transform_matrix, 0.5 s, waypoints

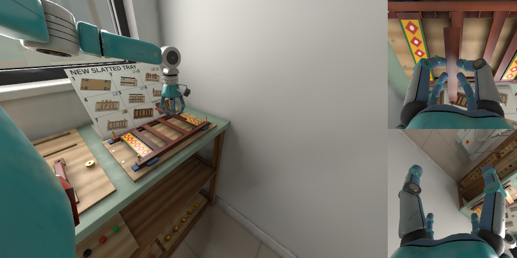R 445 -61 394, 0 0 -100, 0 100 0, 126, tips 0 -73 123, 72 0 123, 0 72 123, -72 0 123. L 471 474 91, -1 0 -100, -71 -71 1, 28, tips 0 19 122, 22 0 123, 0 -22 123, -22 0 123. Base. Head 42 32. Camera 144 60 331, 63 57 -53, 67 -74 0
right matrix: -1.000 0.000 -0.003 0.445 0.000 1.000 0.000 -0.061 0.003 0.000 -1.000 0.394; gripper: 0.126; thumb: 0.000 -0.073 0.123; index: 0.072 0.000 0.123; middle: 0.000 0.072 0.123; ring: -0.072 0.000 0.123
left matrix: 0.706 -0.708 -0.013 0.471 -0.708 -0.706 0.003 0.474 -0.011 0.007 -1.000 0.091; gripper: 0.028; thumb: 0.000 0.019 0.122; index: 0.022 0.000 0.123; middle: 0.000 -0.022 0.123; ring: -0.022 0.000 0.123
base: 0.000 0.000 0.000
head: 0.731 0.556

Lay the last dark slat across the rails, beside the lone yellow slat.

right matrix: -1.000 -0.001 -0.002 0.444 -0.001 1.000 0.000 -0.061 0.002 0.000 -1.000 0.394
left matrix: 0.716 -0.699 -0.006 0.470 -0.699 -0.716 0.004 0.474 -0.007 0.002 -1.000 0.091; gripper: 0.013; thumb: 0.000 0.011 0.118; index: 0.008 0.000 0.117; middle: 0.000 -0.008 0.117; ring: -0.009 0.000 0.116
base: 0.008 0.000 0.000
